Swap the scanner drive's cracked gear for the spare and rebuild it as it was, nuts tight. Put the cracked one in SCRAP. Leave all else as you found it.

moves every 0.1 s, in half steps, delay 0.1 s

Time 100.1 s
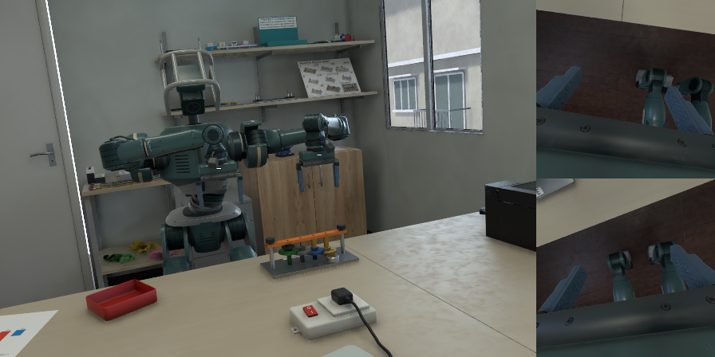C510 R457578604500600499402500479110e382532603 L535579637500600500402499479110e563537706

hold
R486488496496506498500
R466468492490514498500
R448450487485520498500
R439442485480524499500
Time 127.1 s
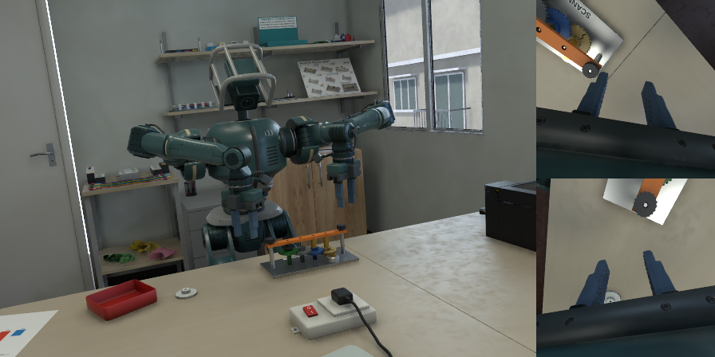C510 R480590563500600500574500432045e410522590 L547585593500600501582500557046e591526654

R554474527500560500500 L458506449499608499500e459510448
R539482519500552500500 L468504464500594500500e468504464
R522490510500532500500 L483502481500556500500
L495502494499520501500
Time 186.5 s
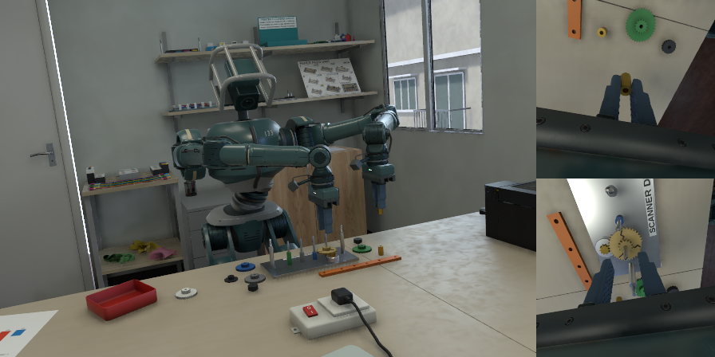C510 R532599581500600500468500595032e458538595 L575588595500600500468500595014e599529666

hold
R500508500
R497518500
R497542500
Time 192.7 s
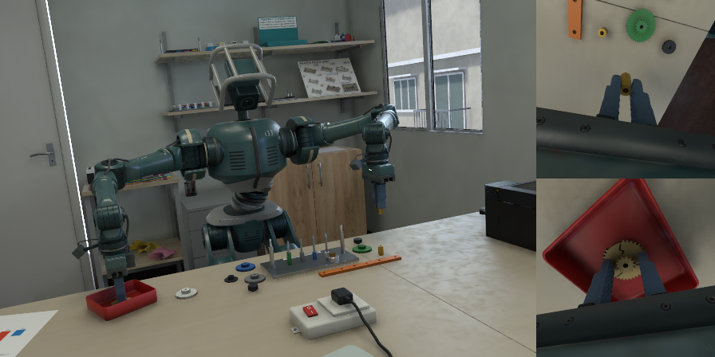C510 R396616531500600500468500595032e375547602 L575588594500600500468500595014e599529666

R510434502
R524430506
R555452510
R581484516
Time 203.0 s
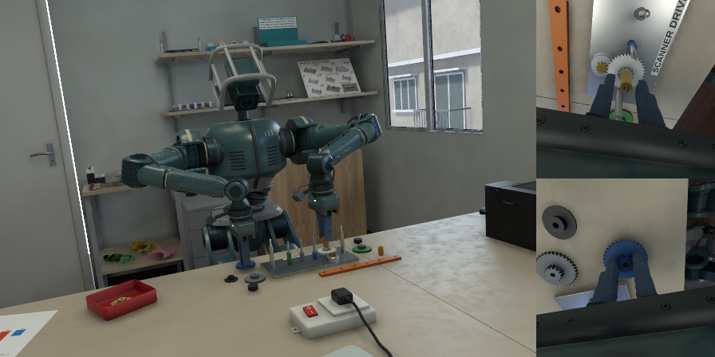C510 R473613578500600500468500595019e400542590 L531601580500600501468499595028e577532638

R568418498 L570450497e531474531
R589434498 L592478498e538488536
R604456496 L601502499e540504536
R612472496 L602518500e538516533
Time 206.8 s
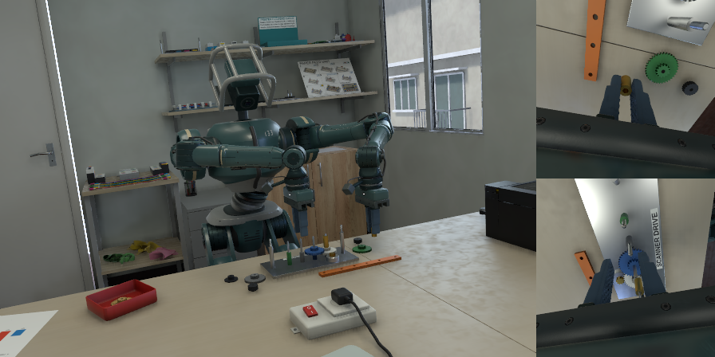C510 R509595571500600500468500595032e436535588 L562599579500600500468500595014e588533649

R404476449 L412462495e469480471
R404494449 L405478496e462484467
R405514451 L403488493e457488464
R419544457 L403494493e454492463
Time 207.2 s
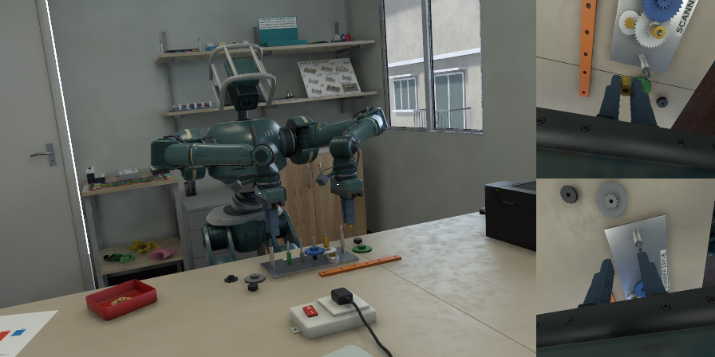C510 R490593560500600500468500595032e419535587 L543593578500600500468500595014e581529642

R435572467 L404500495e451496463
R457586479 L412506495
R479582489 L424508496
R493560495 L448506498
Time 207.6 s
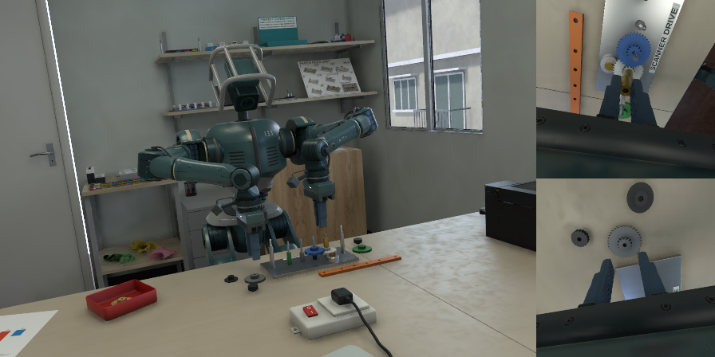C510 R480609555500600500468500595032e412542587 L525594577500600500468500595014e571529635

R499528499 L477504499
hold
hold
hold
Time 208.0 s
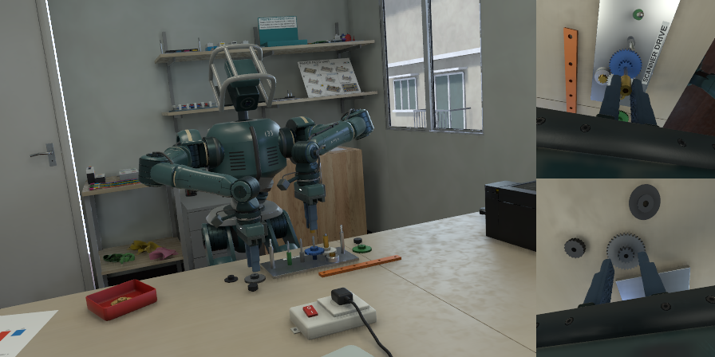C510 R480612554500600500468500595032e413544587 L522595576500600500468500595014e569529634

R500512500 L501524501
R500524503 L501546501
R500530503 L501554501
R500524500 L499544501e500518497
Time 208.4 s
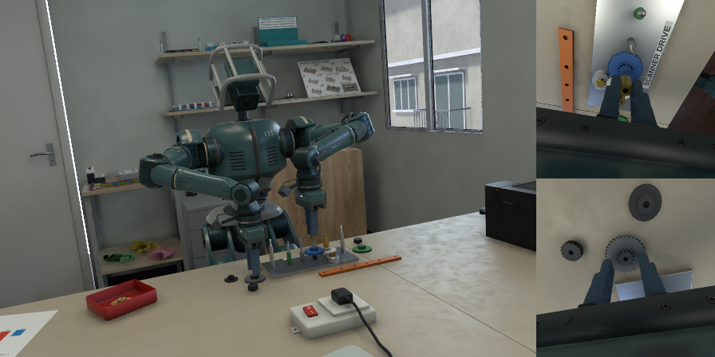C510 R480617555500600500468500595032e413546587 L522603577500600500468500595014e570533633

R500514500 L499528501e497508497
R500508500 L500512500
L500504500
hold
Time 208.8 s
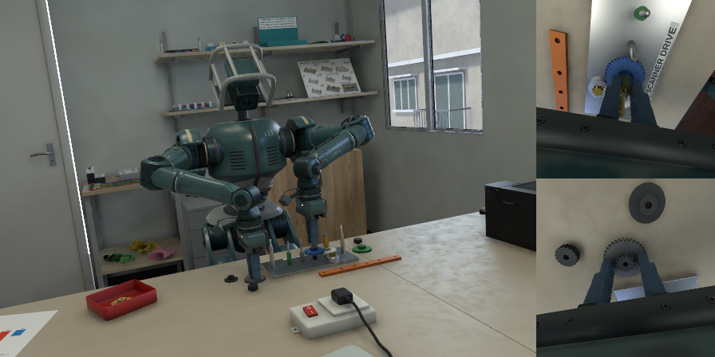C510 R480618555500600500468500595032e413547587 L522606577500600500468500595014e569534633

R500500500500500500482 L500500500501500501514
hold
hold
hold
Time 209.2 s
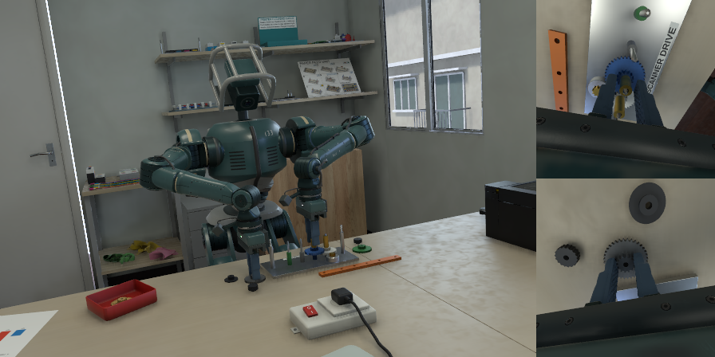C510 R480618554500600500468500595020e413547587 L522606577500600501468499595028e569535633

R500496500 L500498500
R500476500 L500480500
R500450500500500500494 L504460502499500499505
R504424502 L521444508
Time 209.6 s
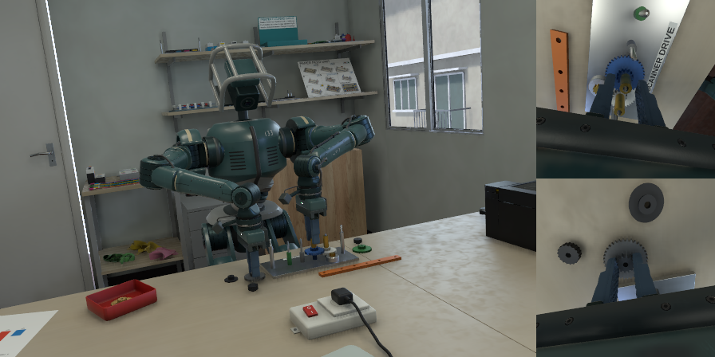C510 R480613555500600500468500595020e413545587 L522602577500600500468500595031e570533633

R508406503 L542440517
R522400513 L565456528e551470543
R537408521 L579478534
R556426533 L587498538
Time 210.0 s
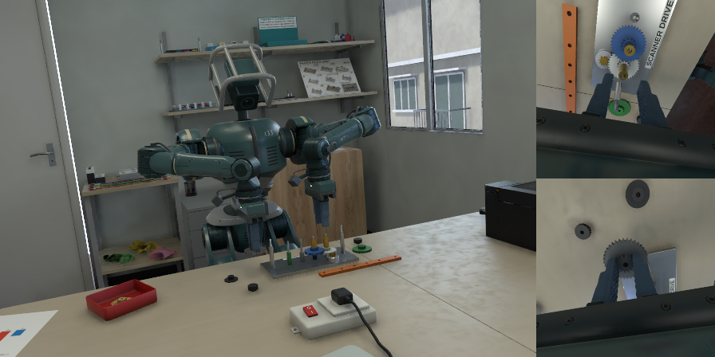C510 R484594557500600500468500595019e414536587 L534593582500600500468500595033e579527641

R571446541 L587508538
R584468549e566476502 L584522537
R589488552 L577534536
R588508550 L566554529e536518540
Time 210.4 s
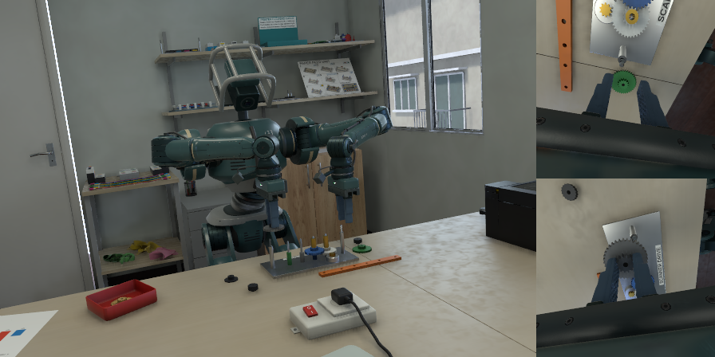C510 R500586567499600500468500595019e428531588 L552597590500600500468500595033e591530653

R582526547 L551568524
R559542533 L530568516
R534550520 L515558508
R512536508 L504534502
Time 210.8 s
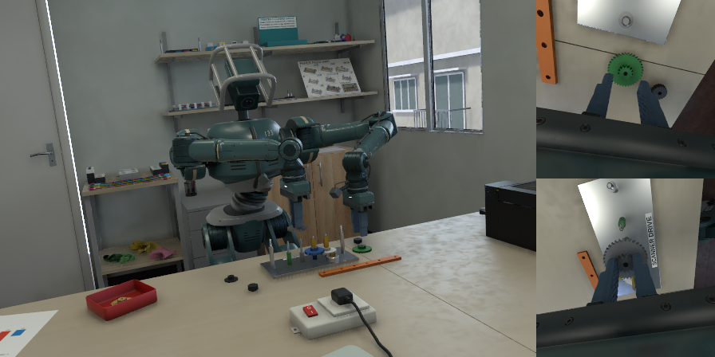C510 R513594574499600500468500595019e439535589 L559610593500600500468500595033e595536656

hold
hold
hold
hold
hold
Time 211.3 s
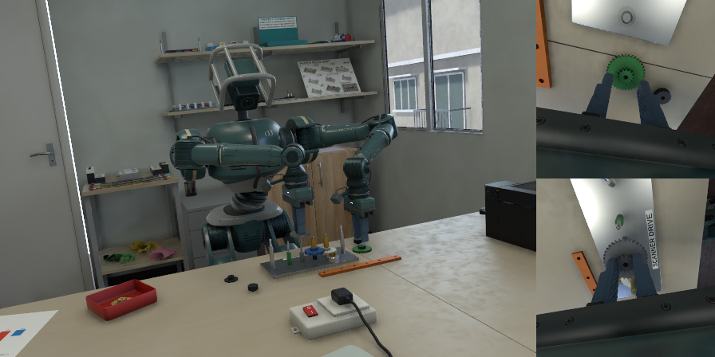C510 R513596575500600500468500595019e439536589 L559612593500600500468500595033e595536656

R499514499 L500506500
R499530499 L500514500
R499548499 L501522501501500501500
R500552500 L501524501
R500546500 L500522500
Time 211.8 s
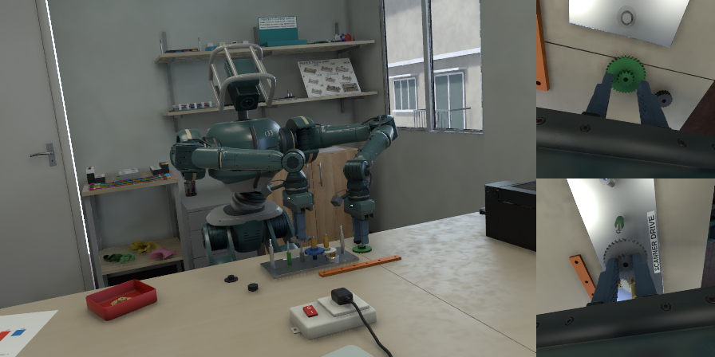C510 R513602575500600500468500595020e440540588 L559615593500600500468499595033e595538656

R500532500 L499516499
R500518500 L500510500
R500510500 L499506501
hold
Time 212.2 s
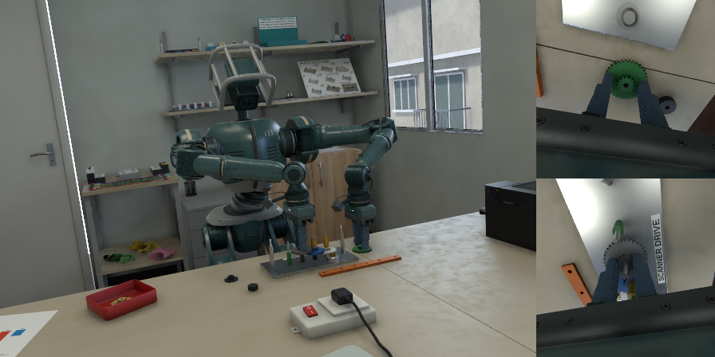C510 R513608575500600500468500595019e440542588 L559618593500600500468499595033e595540655

hold
R500502500500500500513 L500500500500500500482
hold
hold
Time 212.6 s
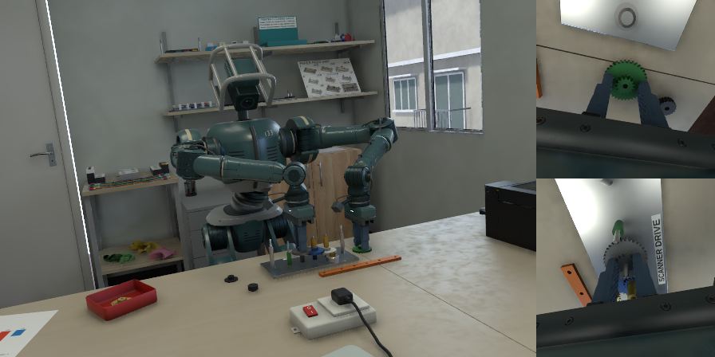C510 R513609575500600500468500595026e440542588 L559618593500600500468499595026e595540655

hold
R500496500 L500496500
R499482499 L501472499
R493468498 L499442499500500500494e504468510
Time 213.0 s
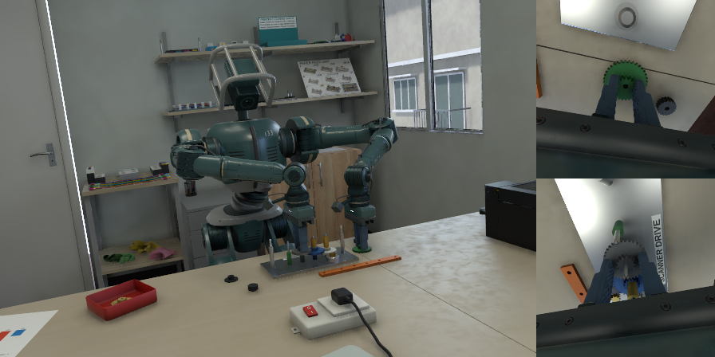C510 R513608575500600500468500595032e440542588 L559617593500600501468499595020e595539656

R472464493 L493412495e501454510
R451468484501500499497 L485396492e494452503
R433486476 L463396482e480456483
R426502477500500500500 L439410474e465458467
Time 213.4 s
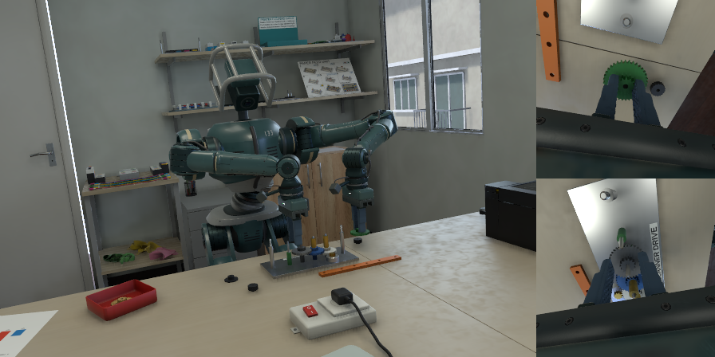C510 R506602572500600500468500595029e431538587 L557599592500600500468500595020e593530656

R422516476 L417432464e450466450
R422520476 L405450459e440474441
R425522476 L398468457e430482437
R426522477 L395480457e423488438
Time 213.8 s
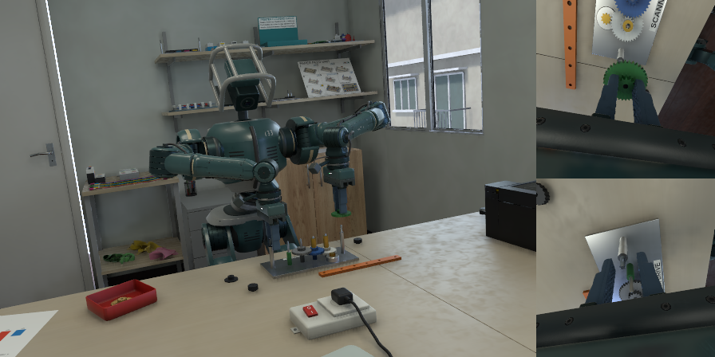C510 R490605567501600500468500595029e416540587 L539585585500600501468499595020e581524644

R425522479 L391492456e417498440
R423522477 L392502454e413504444
R426522477 L395518457
R429522478 L403534460
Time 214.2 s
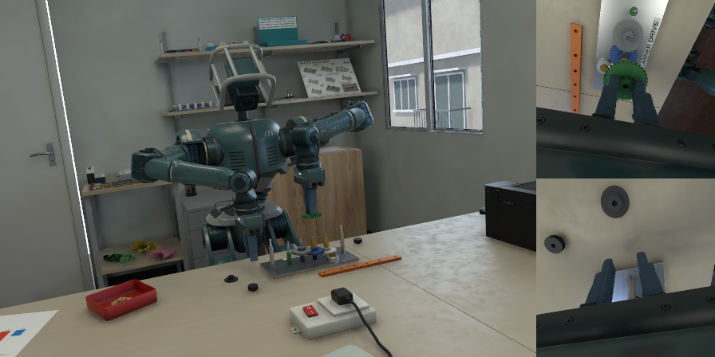C510 R473610561501600500468500595029e403542589 L514585574500600501468499595020e562524631

R440518481 L431552473
R454514485 L460560485
R475508493 L483542493
L496516498
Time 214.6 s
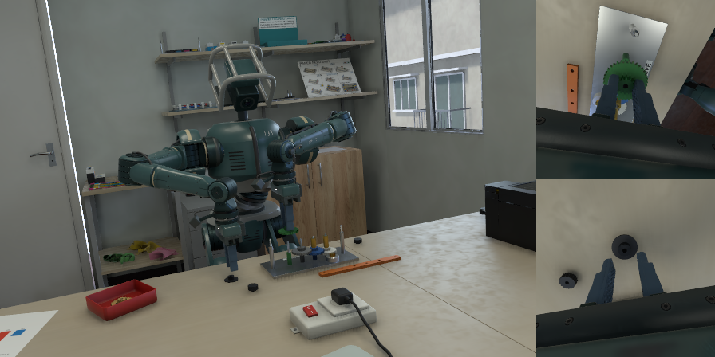C510 R463613558500600500468500595029e396543591 L503595570500600501468499595020e553531626

hold
hold
R501512499 L500524500e499506499
R503524500 L499548499e497520497
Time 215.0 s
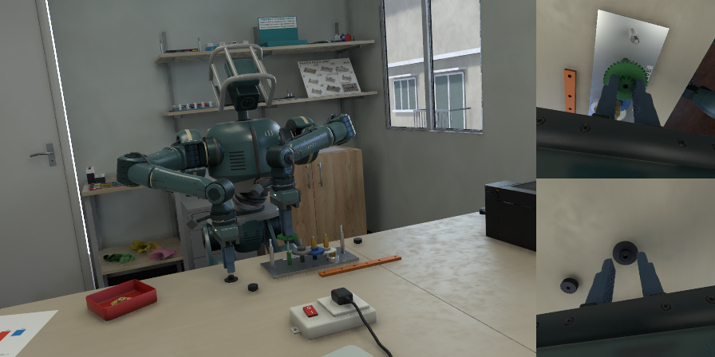C510 R463613558500600500468500595029e396543591 L503595570500600500468499595020e553532626

R503530500 L500556500e496524496
R500524500 L500546500
R500516500 L500526500
R500508500 L500512500
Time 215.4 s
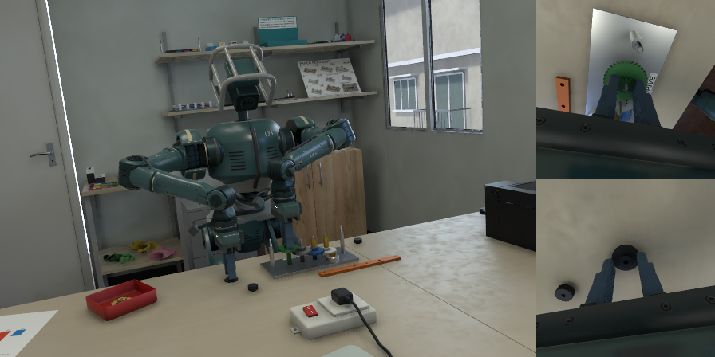C510 R463618558500600500468500595029e397546591 L503606570500600500468499595020e552536625

R500504500 L500504500
hold
R500500500500500500482 L500504500500500500513
hold
